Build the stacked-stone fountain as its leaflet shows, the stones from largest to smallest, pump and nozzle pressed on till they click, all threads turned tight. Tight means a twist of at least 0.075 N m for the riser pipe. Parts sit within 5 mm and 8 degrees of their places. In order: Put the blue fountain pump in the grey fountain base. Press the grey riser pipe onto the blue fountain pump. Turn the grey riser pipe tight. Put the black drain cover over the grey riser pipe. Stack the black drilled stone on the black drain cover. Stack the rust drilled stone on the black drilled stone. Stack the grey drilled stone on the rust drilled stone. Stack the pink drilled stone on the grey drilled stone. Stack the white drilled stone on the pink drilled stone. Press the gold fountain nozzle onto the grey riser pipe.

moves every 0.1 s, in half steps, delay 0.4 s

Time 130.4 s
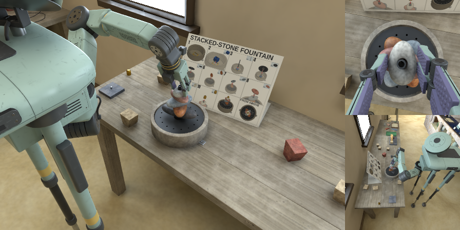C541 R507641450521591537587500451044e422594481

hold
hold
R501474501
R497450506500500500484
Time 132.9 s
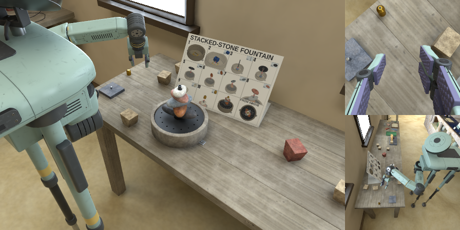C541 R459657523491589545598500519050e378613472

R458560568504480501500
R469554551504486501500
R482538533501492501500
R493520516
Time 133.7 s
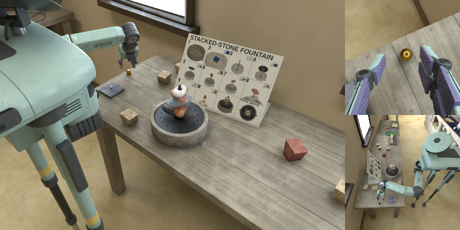C541 R441677551479588543590501544050e379623475

R500522520503498500500
R502532518
R502538513
R500534506
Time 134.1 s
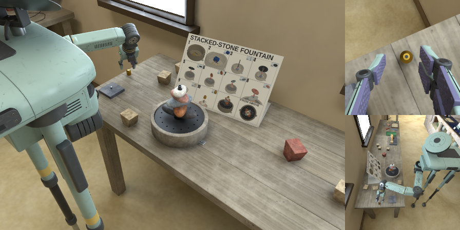C541 R441677551479588543590500544050e379623475

R499524501
R500514500
hold
hold
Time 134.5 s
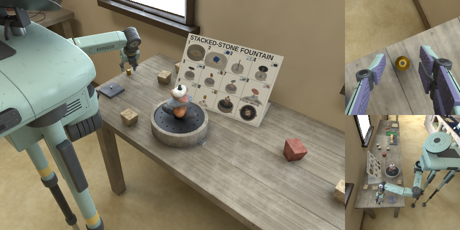C541 R442685555478587544590500544050e380627477

R500498500500500500460
R500498500500500500460
R500500500500500500460
R500500500500500500460
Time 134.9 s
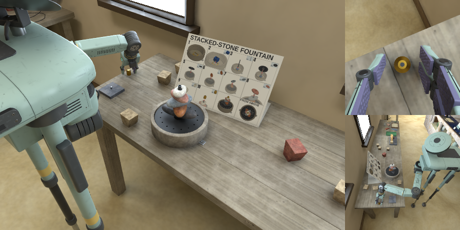C541 R441687555478587544590500544050e380628477

R500500500500500500465
hold
hold
hold
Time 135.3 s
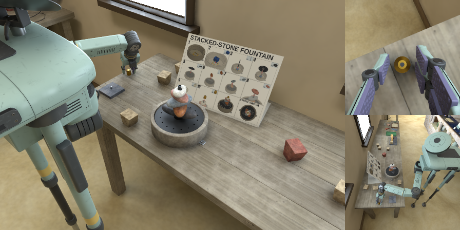C541 R441687555478587544590500544030e380628477

hold
hold
R500478500
R500452497
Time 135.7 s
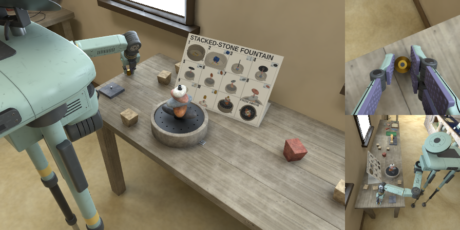C541 R441687555478587544590500544023e380628477

R506428489500504500500
R511416477500510500500
R525424454500518500500
R537440433500526500500
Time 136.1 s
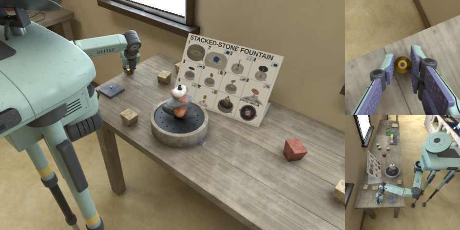C541 R442682555478587544590500544023e380625477

R544454423499530501500
R546460419497532500500
R546464419497532500500e486490486
R549464416500532500500
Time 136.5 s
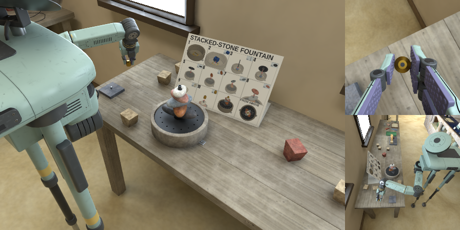C541 R447666545484587547595499532023e377617473

R549464416500532500500
R547462417497532500500
R549462416497534500500
R549464416499534501500
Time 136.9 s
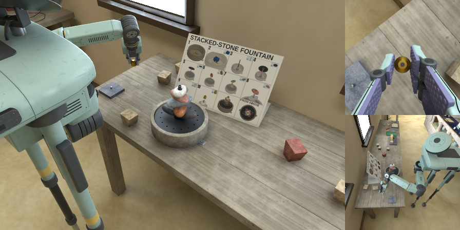C541 R457657527496587550600500508023e374613469

R550464415500534500500
R547464417499532499500
R547464417497532500500
R547462417497534500500
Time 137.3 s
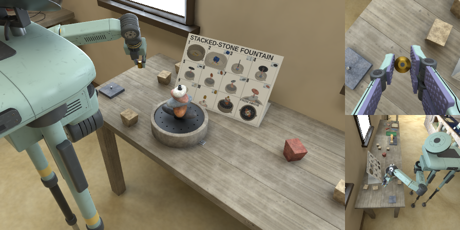C541 R466650511506587549599500487023e374610468

R549462416500534500500
R549462416500534500500
R549464416497532500500
R549464416497532500500e546484522
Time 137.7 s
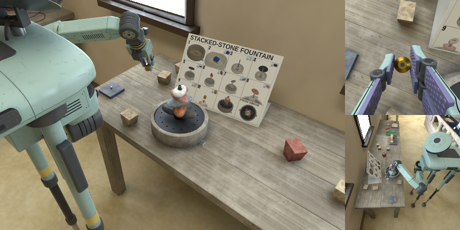C541 R476642493518587546593501463023e377606469

R550468412499534499500
R550474412499536499500
R550484412500536500500
R550492415499534501500
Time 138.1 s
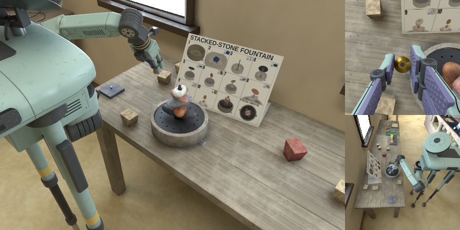C541 R486633475528587540581501441023e386601473

R540496430497526500500
R525496454499518499500
R512496476
R504498493499504499500
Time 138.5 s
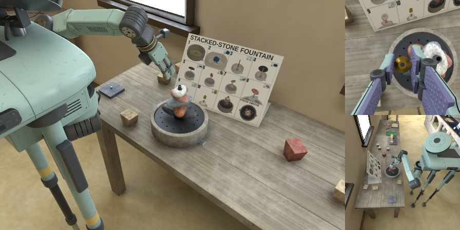C541 R498629453538587531561502421023e398596477

hold
hold
R513504510e524516515
R524506518e540530528
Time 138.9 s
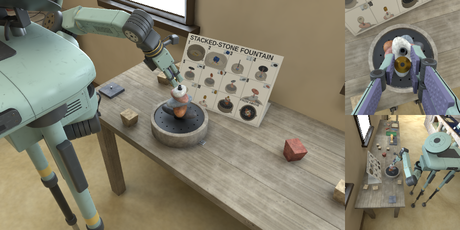C541 R502628447541587527554501416023e402595478

R524510518e533522518
R517512514e514512508
R509512506
R504514501
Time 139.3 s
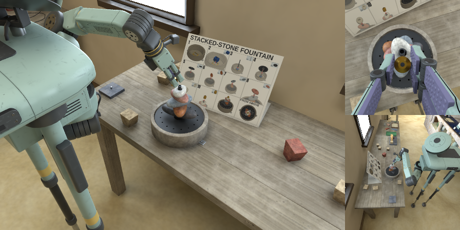C541 R504629449541587526554500416023e406599481

R501516501
R500514500
R500512500
hold
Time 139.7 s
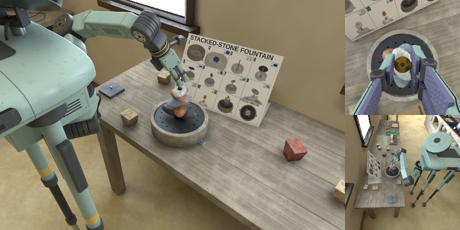C541 R507632451541587526554500416023e408601482

hold
R499512501
R499518501
R500522500
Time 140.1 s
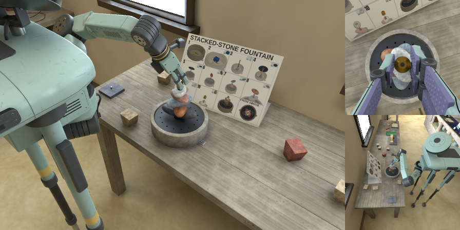C541 R507633451541587527554500416023e408601482

R501522501
R500506500
R500496500
R501494501
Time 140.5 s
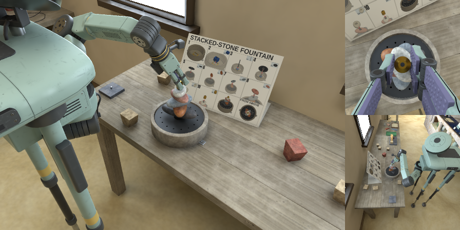C541 R507635451542587527554500416023e408602483

hold
hold
R500494500501500499527
hold
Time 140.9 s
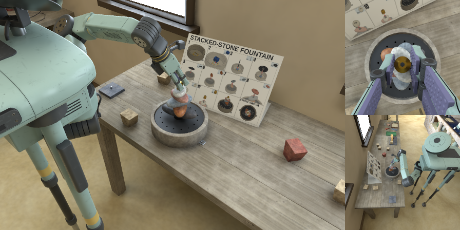C541 R507635451541587526554500416023e408602483

hold
hold
hold
hold
